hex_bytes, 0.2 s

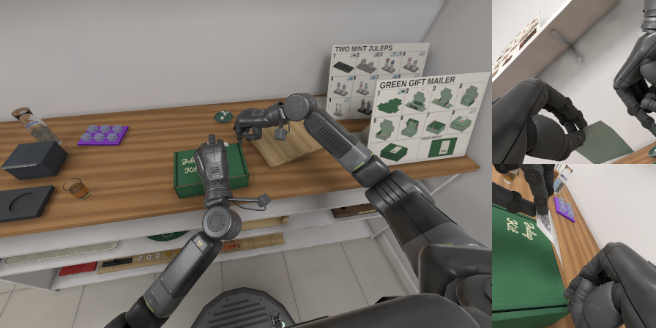R -12 460 488, -29 95 10, -90 -30 32, 0, tips 21 44 80, 17 48 124, 6 43 74, -10 40 66, -22 39 60. L -81 404 401, -20 41 89, 9 91 -40, 0, tips 15 -40 124, 24 -51 125, 6 -54 125, -10 -41 59, -21 -41 53. Base. Head -12 48. Camera 1384, 1 77 64, 100 -1 0

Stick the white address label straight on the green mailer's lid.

800800800800800800FFF8008008008008008008008008008008008008008008007FF8CB84F7FE818810FFF800800800800800800800800800800800800800800800800800800800800
